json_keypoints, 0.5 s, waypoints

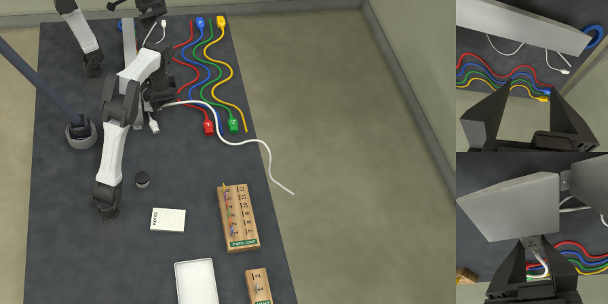R 262 46 66, 15 -6 -99, 8 100 -5, 33. L 279 342 199, 25 6 -97, 1 100 7, 75. Camera 172 -1007 1379, 19 52 -83, 97 -23 8
{"right": {"points": [243.4, 53.5, 184.2, 259.5, 19.8, 67.1, 263.6, 72.8, 64.5]}, "left": {"points": [248.5, 335.0, 315.2, 279.2, 389.8, 202.4, 278.6, 295.0, 196.2]}}

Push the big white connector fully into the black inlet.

{"right": {"points": [240.1, 48.4, 184.0, 256.9, 20.2, 66.5, 260.7, 63.2, 64.7]}, "left": {"points": [248.5, 334.9, 315.0, 279.0, 389.7, 202.2, 278.4, 294.9, 196.0]}}
